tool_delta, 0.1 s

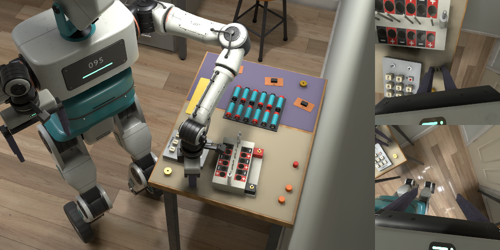R -408 1091 761, 0 100 0, -80 0 -59, 128. L -6 1370 810, 0 100 0, -2 0 -100, 27. Base. Camera 1384, -1 80 60, 100 2 0

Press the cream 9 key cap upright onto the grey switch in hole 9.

L500500500500500500473 B500500500
